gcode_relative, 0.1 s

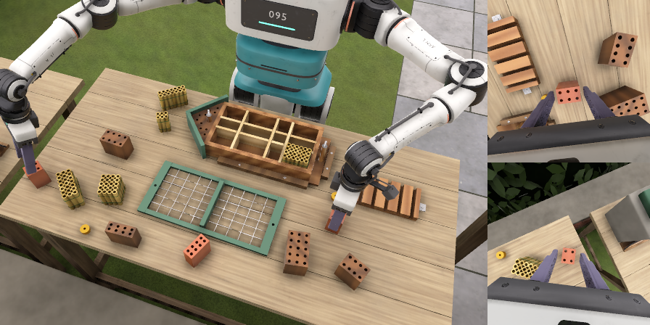R 636 -558 107, 23 -16 -96, -56 -83 0, 56. L 492 291 65, 0 0 -100, 99 -13 0, 74. Base. Camera 1034 201 1029, -53 -17 -83, -32 95 1

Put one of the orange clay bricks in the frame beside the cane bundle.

T2 G91 G1 X0.5 Y-0.1 Z-0.5 A0.0 B0.0 C0.0 S44.5
